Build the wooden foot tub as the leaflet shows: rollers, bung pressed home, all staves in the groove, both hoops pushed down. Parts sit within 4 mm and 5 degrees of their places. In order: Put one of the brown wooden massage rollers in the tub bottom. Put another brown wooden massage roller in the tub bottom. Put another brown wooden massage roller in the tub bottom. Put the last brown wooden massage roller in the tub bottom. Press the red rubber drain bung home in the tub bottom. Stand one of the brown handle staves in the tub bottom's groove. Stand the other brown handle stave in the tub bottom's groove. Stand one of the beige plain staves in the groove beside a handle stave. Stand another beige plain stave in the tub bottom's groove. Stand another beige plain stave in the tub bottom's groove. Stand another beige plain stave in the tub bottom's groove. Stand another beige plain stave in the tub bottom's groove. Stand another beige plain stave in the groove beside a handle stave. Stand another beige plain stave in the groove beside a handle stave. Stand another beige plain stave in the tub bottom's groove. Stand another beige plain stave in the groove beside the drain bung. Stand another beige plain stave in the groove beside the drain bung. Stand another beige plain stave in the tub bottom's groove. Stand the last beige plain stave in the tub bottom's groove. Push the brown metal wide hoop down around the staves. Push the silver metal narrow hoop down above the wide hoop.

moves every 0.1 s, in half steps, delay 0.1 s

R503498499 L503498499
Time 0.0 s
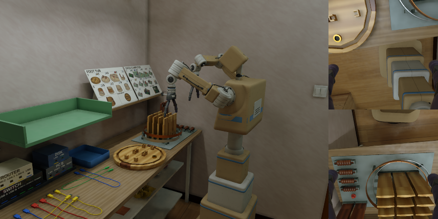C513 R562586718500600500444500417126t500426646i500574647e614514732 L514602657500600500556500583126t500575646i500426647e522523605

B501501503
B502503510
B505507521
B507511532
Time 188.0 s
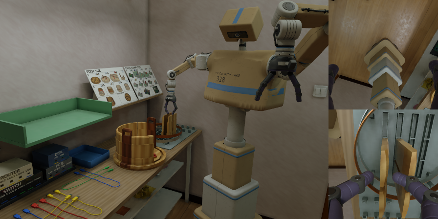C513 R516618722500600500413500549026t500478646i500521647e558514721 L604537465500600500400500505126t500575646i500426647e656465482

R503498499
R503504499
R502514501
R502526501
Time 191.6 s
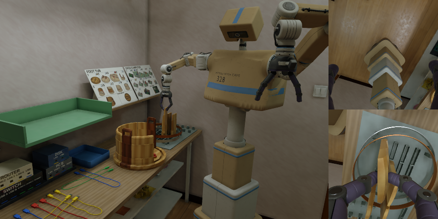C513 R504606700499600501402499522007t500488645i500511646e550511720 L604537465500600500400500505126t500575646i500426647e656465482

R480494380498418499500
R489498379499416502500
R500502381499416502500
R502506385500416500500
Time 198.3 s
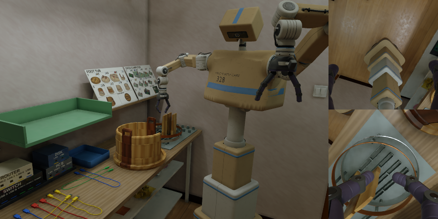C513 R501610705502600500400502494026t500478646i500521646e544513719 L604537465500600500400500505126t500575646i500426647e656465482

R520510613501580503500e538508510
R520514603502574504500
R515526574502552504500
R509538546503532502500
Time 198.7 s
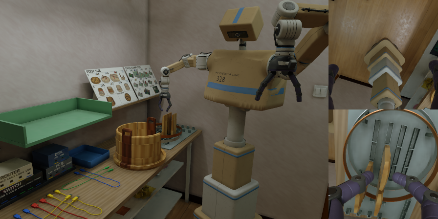C513 R505614725500600499410501543025t500478646i500521646e550515720 L604537465500600500400500505126t500575646i500426647e656465482

R504526519502514501500
R502508504
R503498499
hold
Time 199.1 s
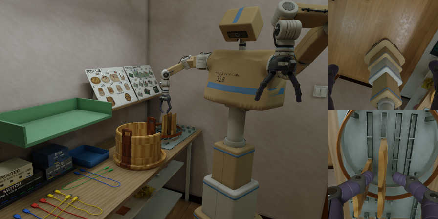C513 R505618728500600500413500549025t500478646i500521646e549517720 L604537465500600500400500505126t500575646i500426647e656465482

hold
hold
hold
R502496497
hold
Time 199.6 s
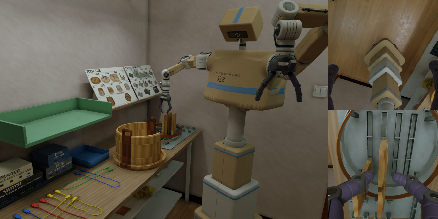C513 R505618728500600500413500549025t500478646i500521646e549517720 L604537465500600500400500505126t500575646i500426647e656465482

hold
hold
R504506500
R504516500
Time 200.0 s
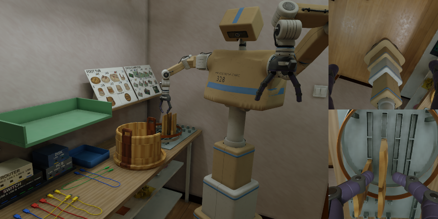C513 R505619728500600500413500549025t500478646i500521646e548517720 L604537465500600500400500505126t500575646i500426647e656465482

R504526500
R504534500
R504530500
R502522501
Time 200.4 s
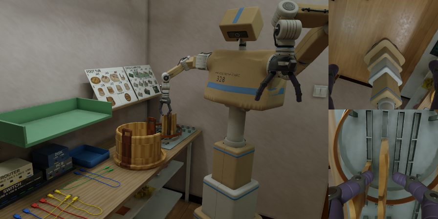C513 R505625728500600500413500549025t500478646i500521646e547519719 L604537465500600500400500505126t500575646i500426647e656465482

R503510499
R503502499
hold
hold
Rt500505500i500496500
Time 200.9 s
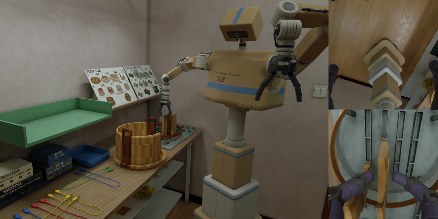C513 R505627728500600500413500549025t500478646i500521646e545521719 L604537465500600500400500505126t500575646i500426647e656465482

hold
Rt500505500i500496500
Rt500505500i500496500
Rt500505500i500496500
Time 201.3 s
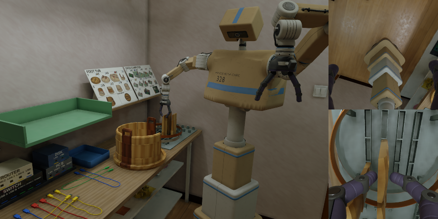C513 R505627728500600500413500549015t500485646i500516646e545521719 L604537465500600500400500505126t500575646i500426647e656465482

Rt500505500i500496500
Rt500501500i500499500
Rt500512494i500481492
Rt500524486i500465479
Rt500531480i500457469
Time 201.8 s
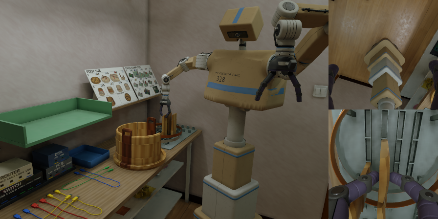C513 R505627728500600500413500549009t500488646i500514646e545521719 L604537465500600500400500505126t500575646i500426647e656465482

R503490499
R503466495i500457469
R500440486
R493432460500498500500
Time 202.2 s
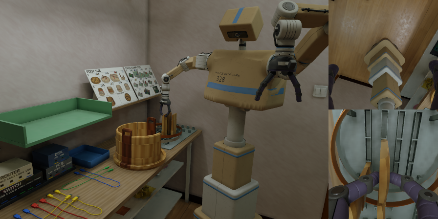C513 R505623727500600500413500549007t500490645i500513646e548518719 L604537465500600500400500505126t500575646i500426647e656465482

R485438431500488500500
R485444412500462500500
R489452410500434500500e489486498
R497458420500418500500e491492496
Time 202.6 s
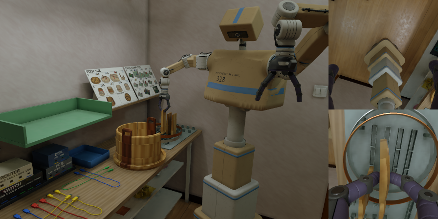C513 R502611713499600501405499532007t500490645i500513646e548513720 L604537465500600500400500505126t500575646i500426647e656465482

R503464426498414499500
R504472431498414499500e475480491
R505480429500412500500e465478487
R504488424500412500500e463490488
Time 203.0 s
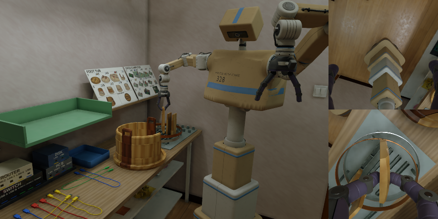C513 R502605698499600500404499471007t500490645i500513646e544510718 L604537465500600500400500505126t500575646i500426647e656465482

R502494418498414499500e456502486
R502500418498414499500e449510479
R501506413498412499500
R502512411500412500500
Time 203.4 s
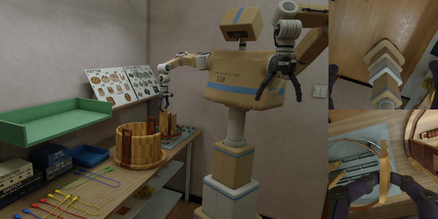C513 R502605681499600500441499419007t500490645i500513646e533511714 L604537465500600500400500505126t500575646i500426647e656465482

R502516408499414502500
R502518408497414501500
R502518408498412499500
R500516412498412499500
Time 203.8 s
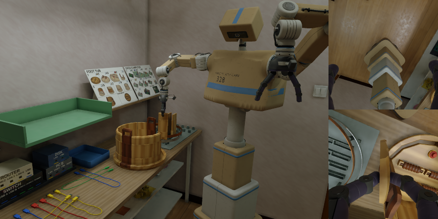C513 R501609661500600499501499400007t500490645i500513646e518516704 L604537465500600500400500505126t500575646i500426647e656465482

R499516416498414499500
R498516418497414501500e438518427
R499516421499414502500
R497514422499412502500
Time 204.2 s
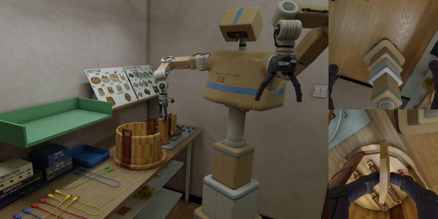C513 R501613646501600498553498415007t500490645i500513646e508519694 L604537465500600500400500505126t500575646i500426647e656465482

R500514422498414499500
R499516421498424499500
R500516426500440500500
R500508455500466500500
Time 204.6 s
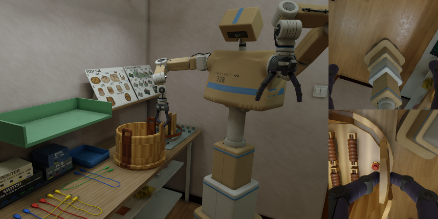C513 R500617627503600499594497465007t500490645i500513646e497524673 L604537465500600500400500505126t500575646i500426647e656465482

R502500482
R502498501499498502500
hold
hold
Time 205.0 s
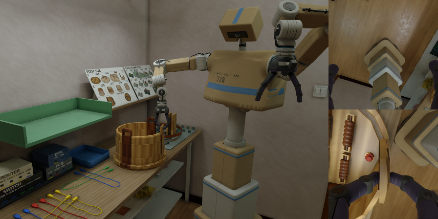C513 R500618623502600500597497476007t500490645i500513646e496525671 L605537465500600500400500505126t500575646i500426647e656465482

hold
hold
hold
hold
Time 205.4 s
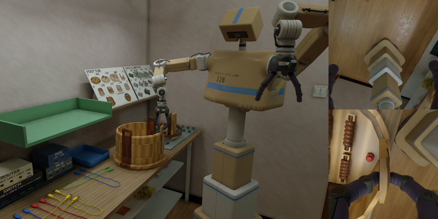C513 R499618623502600499597497476007t500490645i500513646e496525671 L604537465500600500400500505126t500575646i500426647e656465482

hold
R500504500
R498512496501502498500
R499516494
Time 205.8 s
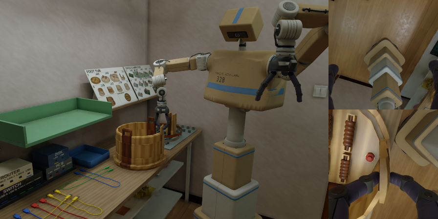C513 R499619623503600500597497476007t500490645i500513646e496525670 L605537465500600500400500505126t500575646i500426647e656465482

R501516498t500529483i500456468
R502520501
R502524501
R500520500
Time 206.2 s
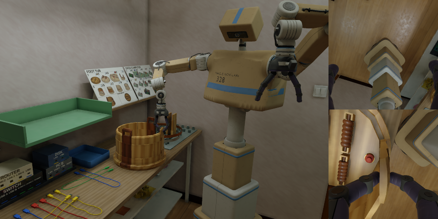C513 R499624622503600500597497475007t500490645i500513646e496528668 L605537465500600500400500505126t500575646i500426647e656465482

R500512500
hold
hold
R503498502
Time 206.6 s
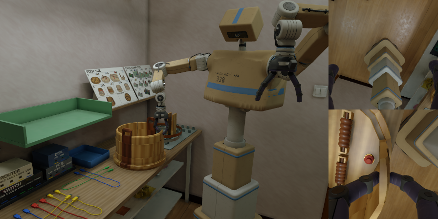C513 R499626622503600500597497475007t500490645i500513646e496529668 L604537465500600500400500505126t500575646i500426647e656465482

hold
Rt500522488i500465478
R502498501t500508497i500487495
R502500501t500499500i500501500
Rt500497500i500503500
Rt500495500i500504500
